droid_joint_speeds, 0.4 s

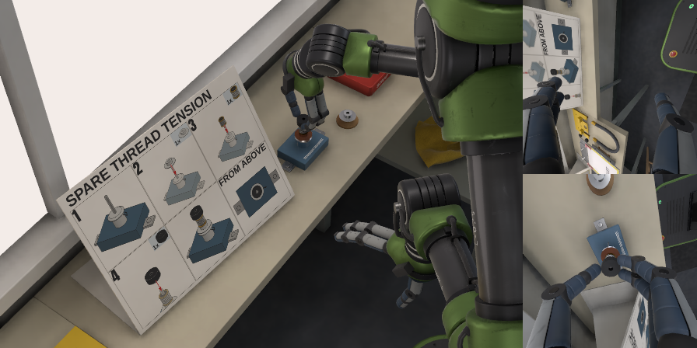R joints -23 8 78 -26 -54 -136, 552 -68 101, -1 0 -100, -98 20 1, 23, tips 0 -21 145, 12 19 146, -12 19 147. L joints -42 -53 135 3 -85 41, 200 184 188, 57 0 -82, -82 0 -57, 126, tips 0 75 145, 12 -74 147, -12 -74 147. Torso joints 813. Base. Camera -194 878 1349, 44 -48 -76, -76 -65 -2

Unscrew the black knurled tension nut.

[-0.13, 0.34, -0.46, -0.50, -1.12, 1.85, 0.77, 0.000, -0.003, 0.000, 0.000, 0.008, 0.000, 0.000, 0.006, 0.000, -0.01, 0.00, 0.00, 0.00, 0.00, 0.01, 0.00, 0.000, 0.000, 0.000, 0.000, 0.000, 0.000, 0.000, 0.000, 0.000, 0.000, 0.000, 0.000, 0.000]
